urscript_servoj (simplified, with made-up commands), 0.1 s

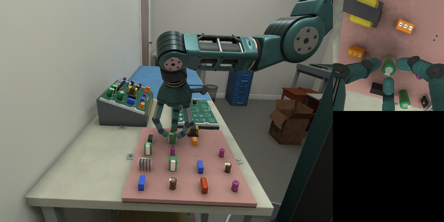R joints 18 29 62 -39 -102 -77, 474 -197 826, 0 0 -100, 58 82 0, 29, tips 0 -23 153, 20 11 152, -19 11 152. Torso joints 735. Base. Camera 696 234 1100, -38 -83 -40, -91 41 3
servoj([0.3100, 0.5028, 1.0851, -0.6788, -1.7816, -1.3447])
rq_move(206)
set_thumb([0.000, -0.023, 0.153])
set_index([0.020, 0.011, 0.152])
set_middle([-0.019, 0.011, 0.152])
set_torso([0.735])
set_base([0.000, 0.000, 0.0000])

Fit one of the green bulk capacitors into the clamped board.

servoj([0.3115, 0.5053, 1.0510, -0.6707, -1.7546, -1.3234])
set_index([0.020, 0.012, 0.152])
